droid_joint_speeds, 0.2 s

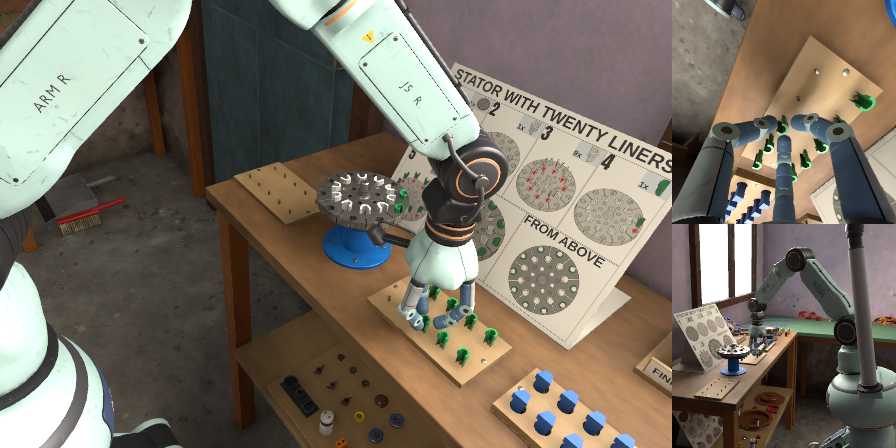R joints 23 28 99 6 43 -30, 446 -201 39, 0 0 -100, 100 5 0, 19, tips 0 -18 146, 16 9 147, -15 9 146. Torso joints 200. Base. Camera 16 -510 568, 50 62 -60, 81 -59 7

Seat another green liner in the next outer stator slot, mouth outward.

[0.00, 0.00, 0.00, 0.00, 0.00, 0.00, 0.88, 0.000, 0.010, 0.003, -0.014, -0.009, 0.000, 0.010, -0.005, 0.003, 0.000, 0.000, 0.000, 0.00]
